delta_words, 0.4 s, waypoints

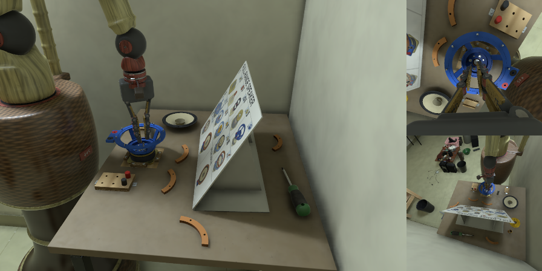R -194 460 824, 1 100 -1, -94 0 -33, 14. Camera 539, 0 49 87, 100 1 0

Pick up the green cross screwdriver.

R right 30 up 49 near 49 cw 8 open 33
